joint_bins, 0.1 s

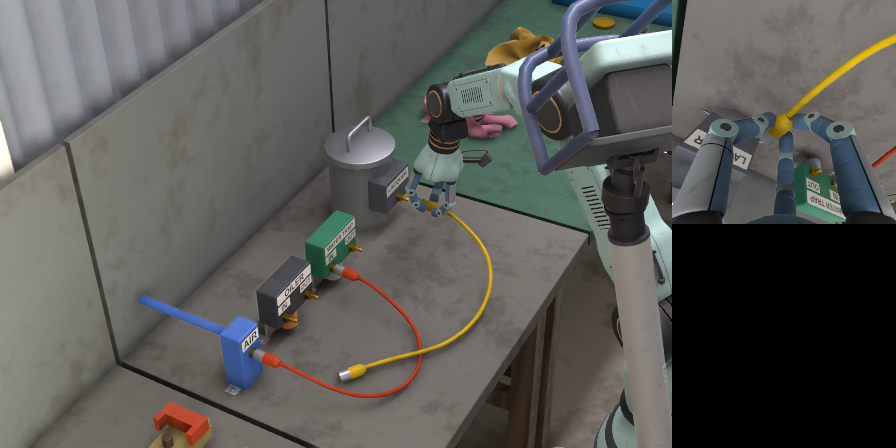R joints 27 17 94 14 49 -132, 491 -223 107, 17 0 -98, -13 99 -2, 17, tips 0 -18 146, 14 10 145, -11 10 145. Torso joints 86. Base. Camera -289 1318 1347, 44 -67 -60, -86 -51 -5

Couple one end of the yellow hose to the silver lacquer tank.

130 134 123 129 127 125 41 128 128 128 128 128 128 128 128 128 128 128 128 128
